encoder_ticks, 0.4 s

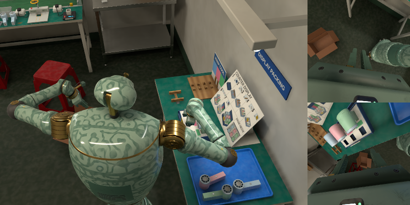R joints 6 55 -7 134 83 -108 -11, 388 -319 235, 42 7 -90, -90 11 -42, 67. L joints 66 71 -77 105 -108 67 -49, 452 314 215, 22 -37 -90, -87 -50 -1, 14. Torso joints 422. Base. Camera -736 -276 1489, 70 10 -71, 12 -99 -2
2116,2670,1970,3573,2987,815,1923,67,2794,2858,1176,3246,820,2808,1493,14,422,0,0,2048

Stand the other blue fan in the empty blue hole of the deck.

2118,2668,1969,3569,2987,815,1920,67,2795,2854,1176,3243,820,2810,1492,14,422,35,59,1935
